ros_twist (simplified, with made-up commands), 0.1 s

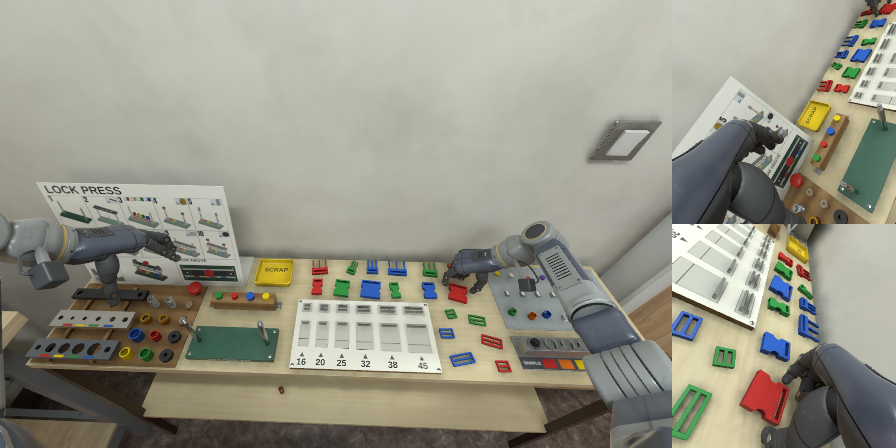R 570 -308 816, 0 0 -100, 28 96 0, 35, tips 15 12 125, 15 81 126, 6 44 74, -10 40 66, -21 39 60. L 408 366 1045, 0 0 -100, -87 50 0, 96, tips 15 12 123, 21 -106 124, 4 -106 125, -13 -107 122, -28 -104 102. Base. Camera 115 4 1481, 71 3 -70, 5 -100 0

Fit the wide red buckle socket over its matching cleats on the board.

right_twist: {linear: {x: 0.000, y: 0.000, z: 0.000}, angular: {x: 0.00, y: 0.00, z: 0.00}}
right_gripper: {position: 0.035}
right_thumb: {thumb_x: 0.000, thumb_y: 0.000, thumb_z: 0.000}
right_index: {index_x: 0.000, index_y: 0.000, index_z: 0.000}
right_middle: {middle_x: 0.000, middle_y: 0.000, middle_z: 0.000}
right_ring: {ring_x: 0.000, ring_y: 0.000, ring_z: 0.000}
right_little: {little_x: 0.000, little_y: 0.000, little_z: 0.000}
left_twist: {linear: {x: 0.000, y: 0.000, z: 0.000}, angular: {x: 0.00, y: 0.00, z: 0.00}}
left_gripper: {position: 0.096}
left_thumb: {thumb_x: 0.000, thumb_y: 0.000, thumb_z: 0.000}
left_index: {index_x: 0.000, index_y: 0.000, index_z: 0.000}
left_middle: {middle_x: 0.000, middle_y: 0.000, middle_z: 0.000}
left_ring: {ring_x: 0.000, ring_y: 0.000, ring_z: 0.000}
left_little: {little_x: 0.000, little_y: 0.000, little_z: 0.000}
cmd_vel: {linear: {x: 0.000, y: 0.000}, angular: {z: 0.00}}
